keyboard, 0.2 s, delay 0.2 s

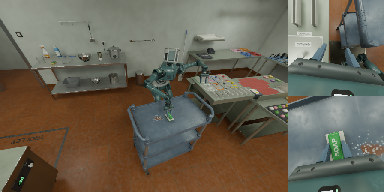R 321 1002 851, 18 87 -46, -93 1 -36, 34. L 850 857 1337, 0 87 -49, -100 0 -1, 61. Base. Camera 1882, 2 64 76, 100 -3 0

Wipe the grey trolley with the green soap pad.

R> f4 x34
